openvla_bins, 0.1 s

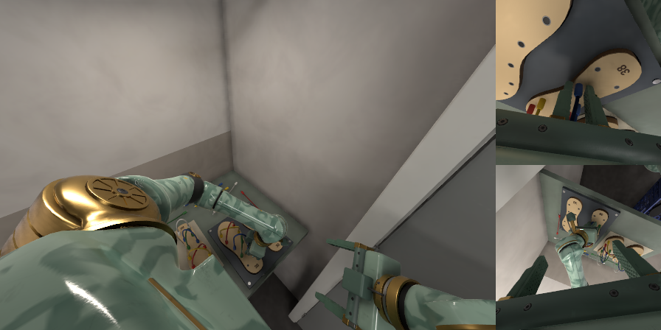R 175 226 358, -31 23 92, -37 86 -34, 100. L 5 333 657, -36 65 66, -28 60 -75, 19. Base. Head 46 39. Camera 707, 0 -78 -63

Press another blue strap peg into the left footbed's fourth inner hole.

128 128 128 128 128 128 232 130 125 125 128 128 128 44 128 128 128 128 128
